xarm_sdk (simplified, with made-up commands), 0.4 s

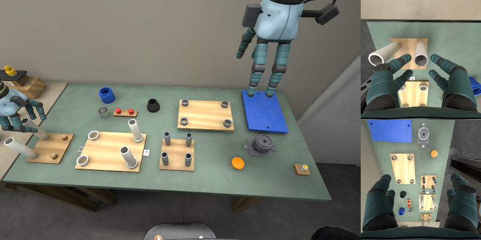R 426 -176 331, 0 0 -100, -100 9 0, 112, tips 19 -66 131, 19 66 131, -19 66 131, -19 -66 131. L 466 480 109, 0 0 -100, 100 -10 0, 36, tips 19 26 131, 19 -26 131, -19 -26 131, -19 25 131. Base. Camera 128 -1 555, 60 -2 -80, -4 -100 0
right.set_servo_cartesian([425.9, -175.5, 331.2, 180.0, -0.1, -95.0])
right.set_gripper_position(850)
right.move_thumb(18.6, -65.9, 131.1)
right.move_index(18.6, 65.9, 131.1)
right.move_middle(-18.6, 65.9, 131.1)
right.move_ring(-18.6, -65.8, 131.2)
left.set_servo_cartesian([465.6, 480.2, 108.6, -179.8, -0.2, 84.5])
left.set_gripper_position(273)
left.move_thumb(18.6, 26.1, 131.4)
left.move_index(18.6, -26.0, 131.4)
left.move_middle(-18.6, -25.6, 130.8)
left.move_ring(-18.6, 25.2, 130.8)
base.move(0.0, 0.0, 0.0)

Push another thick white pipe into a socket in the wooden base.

right.set_servo_cartesian([425.7, -175.7, 331.1, 180.0, 0.0, -95.0])
right.move_thumb(18.6, -65.8, 131.2)
right.move_index(18.6, 65.7, 131.2)
right.move_middle(-18.6, 65.7, 131.2)
right.move_ring(-18.6, -65.7, 131.2)
left.set_servo_cartesian([465.3, 480.4, 108.0, -179.9, -0.2, 84.5])
left.set_gripper_position(183)
left.move_thumb(18.6, 20.1, 130.4)
left.move_index(18.6, -20.0, 130.4)
left.move_middle(-18.6, -21.6, 130.8)
left.move_ring(-18.6, 21.2, 130.8)
base.move(-0.1, -0.1, 0.0)
